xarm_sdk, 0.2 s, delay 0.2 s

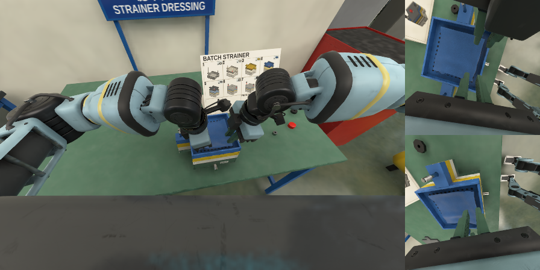R 414 -94 189, 11 27 -96, -97 -20 -16, 16. L 400 -9 190, 21 -22 -95, -96 -21 -16, 16. Base. Head 0 54. Camera 152 0 567, 58 0 -81, 0 -100 0
right.set_servo_cartesian([413.8, -93.9, 189.2, -170.4, 13.8, -76.1])
right.set_gripper_position(120)
left.set_servo_cartesian([400.0, -9.2, 190.3, -170.3, -14.6, -80.1])
left.set_gripper_position(125)
base.move(0.0, 0.0, 0.0)
head.move(-0.1, 54.5)

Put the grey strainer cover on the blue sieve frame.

right.set_servo_cartesian([416.8, -93.0, 224.7, -176.1, 13.8, -77.6])
left.set_servo_cartesian([402.9, -8.1, 226.1, -175.9, -14.6, -78.6])
base.move(0.1, 0.2, 0.0)
head.move(-0.2, 54.4)
